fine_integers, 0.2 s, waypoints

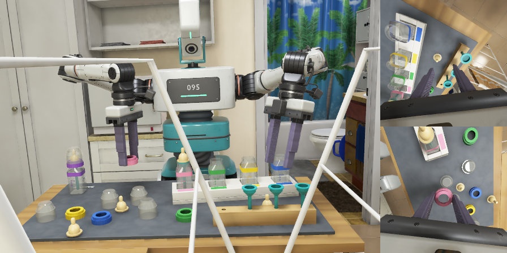R 493 -192 1002, 0 0 -100, 94 -34 0, 52. L 605 233 1012, 13 -21 -97, 83 55 -1, 57. Base. Camera 1524 50 1285, -98 -5 -18, -4 100 -5
49330,-19203,100187,25710,18050,-63,5221,60457,23286,101207,13796,25797,-1830,5664,0,0,0

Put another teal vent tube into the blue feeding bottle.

49150,-14169,102688,22755,21648,-62,4912,64780,22249,100880,11633,25907,-1911,5664,-6,1,0
